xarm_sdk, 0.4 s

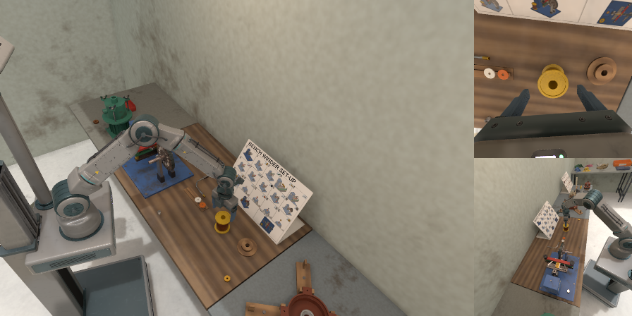R 630 -91 939, 0 0 -100, 50 -87 0, 94. Base. Camera 325 -854 2033, 30 67 -68, 94 -33 9
arm.set_servo_cartesian([630.0, -91.4, 939.5, 179.9, 0.2, 30.0])
arm.set_gripper_position(725)
base.move(0.0, 0.0, 0.0)

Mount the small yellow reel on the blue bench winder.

arm.set_servo_cartesian([630.3, -91.3, 909.0, 179.9, 0.2, 30.0])
base.move(0.1, 0.0, 0.0)
